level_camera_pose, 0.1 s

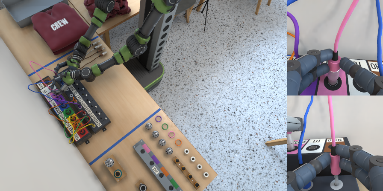R -460 1164 571, -77 2 -63, -63 -3 77, 7, tips 0 -13 144, 12 9 146, -12 12 146. L -452 1128 442, -75 26 -61, -63 2 78, 9, tips 0 14 144, 12 -11 146, -12 -14 146. Base. Camera 2020, 9 93 35, 100 -9 0
R385791393423502437437497577007t500500500i500500500m500500500 L387782361425526439437502578009t500500500i500500500m500500500 B500500500

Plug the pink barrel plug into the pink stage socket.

R385792393423502437437497577000t500516493i500486494m500484493 L387783361425526439437502578000t500482492i500516493m500514494
